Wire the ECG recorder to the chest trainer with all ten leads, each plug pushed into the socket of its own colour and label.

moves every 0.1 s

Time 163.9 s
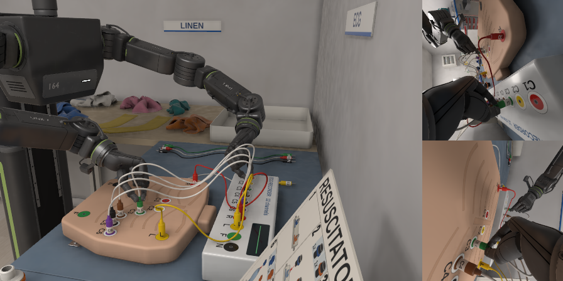C517 R460589424537562431588502548000t512531604i514545605m506538553r492534548l482534544e380531390 L522584445539563433588495547000t512467604i514453605m505462553r492465548l482466544e480531536

R499508498500501501500
hold
Rr499501499l500501499
Lr500499499l500499499
R500506499t502514495i503484493r500501500l500501500 L501506500t503486494i503514494
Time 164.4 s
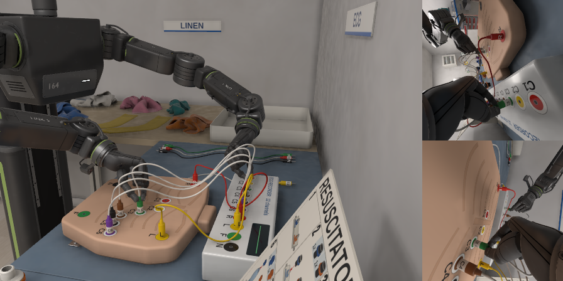C517 R460589424536562430588501547000t512532604i514545605m506538553r491535547l482535543e380531390 L522584445539563433588495547000t512467604i514453605m505462553r492465548l482465543e480532535

R500502500t501504498i501495497m500499504r500500503l500500502 L500502501t502496498i501504498m500501503r500500502l500500501
R499499500t501491500i500510500m500498505r500499507l501498506 L499499501t501510500i499491500m500501507r500501506l500501503
Rt501486501i499516500m500499508r500499505l500498504 Lt500515501i498486501m500501508r500501505l500502504
R498497503t501485501i499517500 L498497503t500516501i499485501
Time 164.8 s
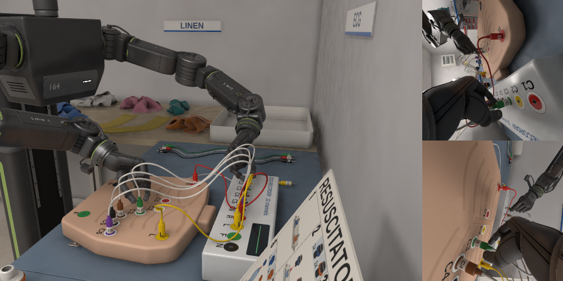C517 R460590423535562430588502547011t513523604i513556605m506536559r492534553l482533547e380531390 L522585445539564434588495547011t513477604i513443605m505463560r492466552l481467546e480531537

R496493507t500491501r500500502l500500501 L495492506t500510500m500501503r500500502
R494485514500499500500t500497500i500503500m499500502l500500501 L493485512t500504500i500497500m500500502l501500501
R494474520501499502500e509489500 L492476517501501499500r500500502l501500501
R495465529504497505500m500500501r500500501l500500501e514483500 L492469523504505497500i500501500l501500501
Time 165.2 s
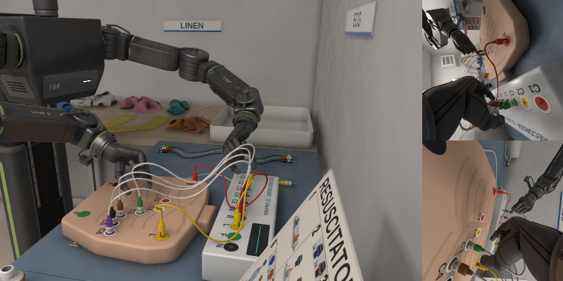C517 R459584428535563431588503548019t513517605i513562605m505536562r492534554l482533548e381530390 L520579448540564434588493547020t513484605i513438605m505464562r492466554l482467548e483528543

R496461539508494511500i500499500l500500501e522476502 L492467529511512493500t500499500l500500501
R498462548511491516500 L494469535517518489500r500500501l500500501
R499466554513490519500l501500501 L496474538522522486500l500500502
R500472557515489520500 L500480540524524484500
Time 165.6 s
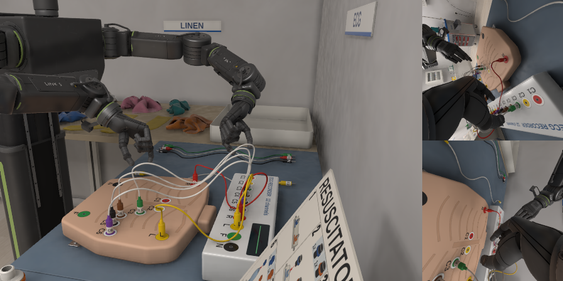C517 R458573443529576442582511556019t513517604i513562605m505536562r492534555l482533549e389522391 L518570459536571439593476527020t513483605i513438605m505464562r492466555l482467549e485516549

R502477558515489521500 L504485541524524484500
R503482558515489521500 L507489541525524484500
R503486559516489521500e540486521 L510492541525524484500
R502490558516489520500e537489522 L512495540525524484500
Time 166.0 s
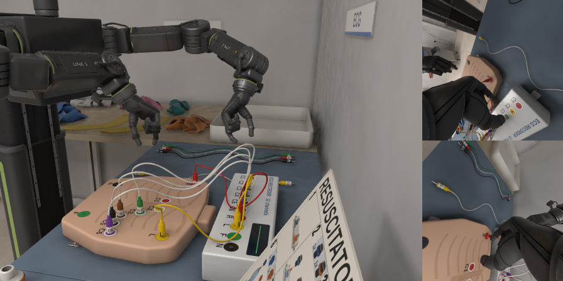C517 R459568462515590459571519568019t513517604i513562605m505536562r492534555l482533550e402517396 L520567472534579450590457493020t513483605i513438605m505464562r492466555l482467550e485506549

R502493557515490520500 L514498539524524485500
R501496550514491518500 L514500535522521486500
R501497539511493513500 L512500527517517489500
R500499526507495509500 L508500518512511493500
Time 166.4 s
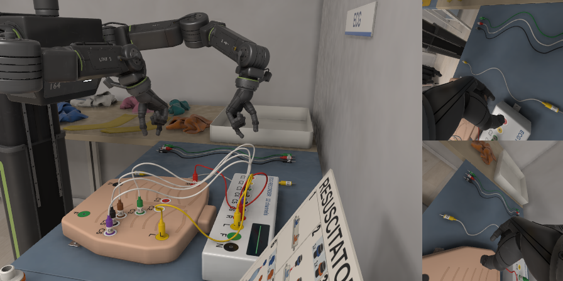C517 R459567478501596472560522577019t513517604i513562605m505536562r492534555l482533550e412515404 L525567483536584460578449463020t513483605i513438605m505464562r492466555l482467550e484501548

L504500509507506496500
R499500506502499502500
hold
hold
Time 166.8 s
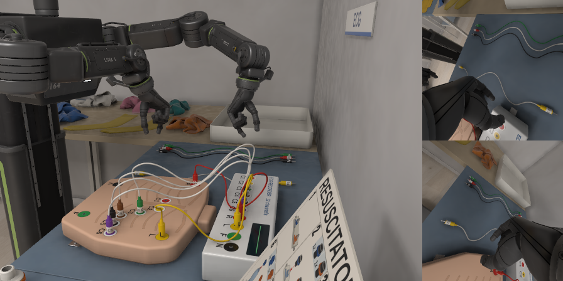C517 R459567480499597474558522579019t513517604i513562605m505536562r492534555l482533550e414516406 L526568485536585463576450458020t513483605i513438605m505464562r492466555l482467550e484500547

hold
hold
hold
R498501499 L498500500
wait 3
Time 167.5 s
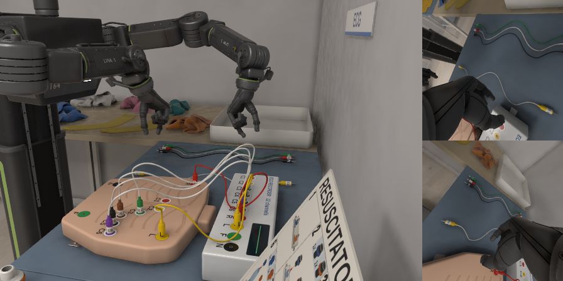C517 R458567480499597474558522579019t513517604i513562605m505536562r492534555l482533550e414516405 L526568485536585463576450458020t513483605i513438605m505464562r492466555l482467550e484500546

hold
B501497500
B504485500
B508470500
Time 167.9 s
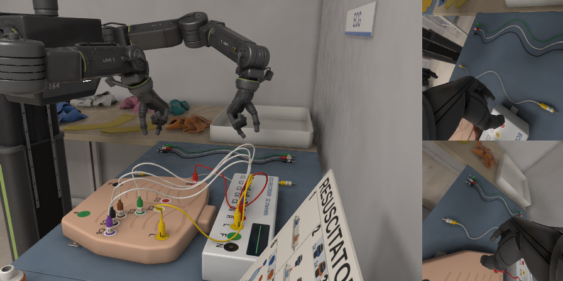C517 R458567477499596474558522578019t513517604i513562605m505536562r492534555l482533550e413516403 L525568482536585462576449459020t513483605i513438605m505464562r492466555l482467550e484500544

B511459500
B512455500
B510459500
B507470500
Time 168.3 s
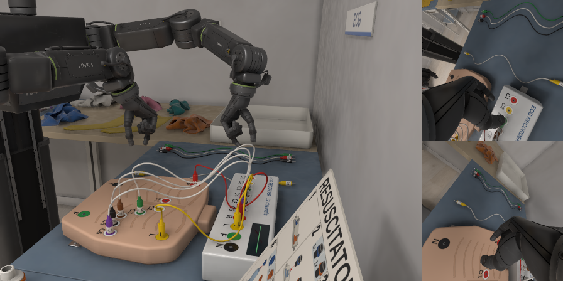C517 R453567455499597475558521579019t513517604i513562605m505536562r492534555l482533550e409516384 L521568460536586463576450458020t513483605i513438605m505464562r492466555l482467550e480500525

B504486500
hold
hold
hold
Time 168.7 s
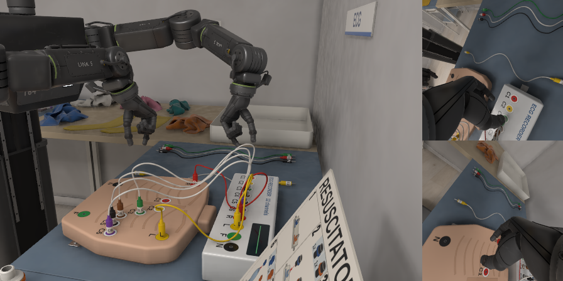C517 R454567456499597474558522578019t513517604i513562605m505536562r492534555l482533550e409516381 L521568461536585462576449459020t513483605i513438605m505464562r492466555l482467550e479500522

hold
hold
hold
hold
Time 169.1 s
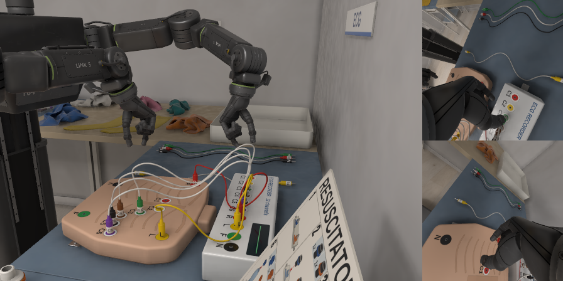C517 R453567455499597475558521579019t513517604i513562605m505536562r492534555l482533550e409516381 L521568460536585463576450458020t513483605i513438605m505464562r492466555l482467550e479500522

hold
R502499505501499502500 L503500503502502499500
R503499511504497505500 L508501506505506497500e498499488
R503501524507495509500 L514504515511511493500e497495485
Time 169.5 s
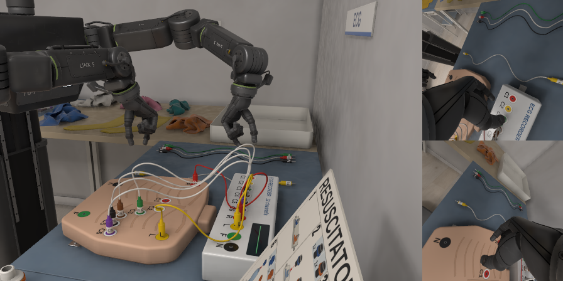C517 R454567457496597476556522580019t513517604i513562605m505536562r492534555l482533550e410516382 L522568461536586464573450454020t513483605i513438605m505464562r492466555l482467550e479500521

R502504536510493514500 L518506524516517489500
R501507546513491517500 L521507530520521486500
R500510550514490519500 L523510532523523484500
R499513550515490519500 L524512531524524484500
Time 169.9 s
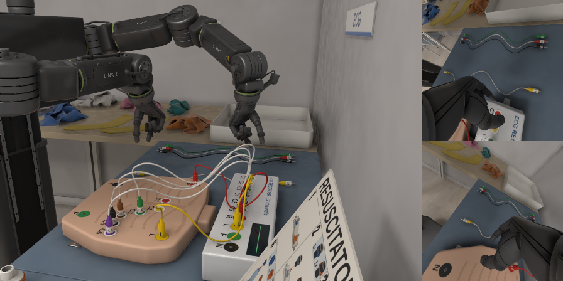C517 R454570472479597488544521588019t513517604i513562605m505536562r492534555l482533550e417521390 L530571471542587474553453429020t513483605i513438605m505464562r492466555l482467550e478498518

R498516548515490519500 L525515529524524484500
R497520545515490519500 L525518526524524484500
R496524543515490519500 L525521523524525483500
R495528539515490519500 L525525519524525483500
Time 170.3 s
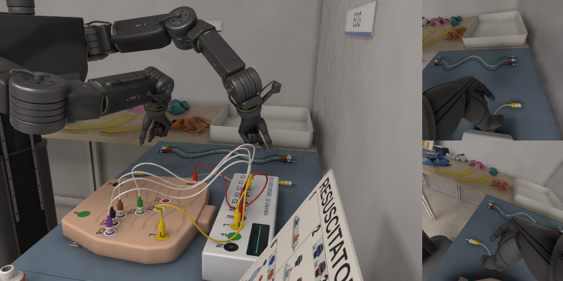C517 R453576487458591499529514595019t513517604i513562605m505536562r492534555l482533550e422532403 L538577480551584484523469408020t513483605i513438605m505464562r492466555l482467550e478499515

R494532535515490519500e505537542 L525528516524525483500e499527485
R492536529515490519500e504531540 L523532512523524484500e499537488
R492539523514491517500e502527539 L520536508521522485500e499545491
R493539516511493513500e499524534 L514538505516517488500e498547493
